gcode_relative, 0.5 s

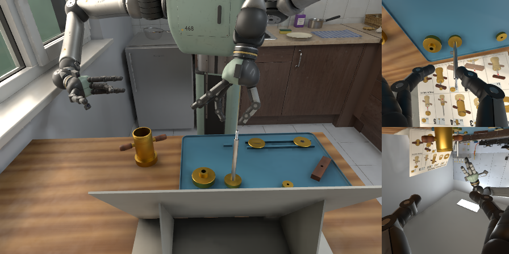R 479 -253 170, 34 94 0, -94 34 0, 80, tips 0 -50 145, 23 102 129, 0 48 147, -23 102 129. L 498 197 177, 39 -5 -92, 7 100 -3, 34, tips 0 27 145, 23 -102 129, 0 -25 147, -23 -103 129. Base. Camera 1038 292 505, -78 -31 -55, -35 94 -3

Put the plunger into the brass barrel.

T1 G91 G1 X0.5 Y0.3 Z-0.1 A0.0 B0.0 C0.0 S79.8
T2 G91 G1 X10.9 Y20.6 Z-26.3 A0.1 B-0.3 C2.8 S32.3
T2 M100 (thumb) 0.0 -1.4 0.1
T2 M100 (middle) 0.0 1.2 0.2
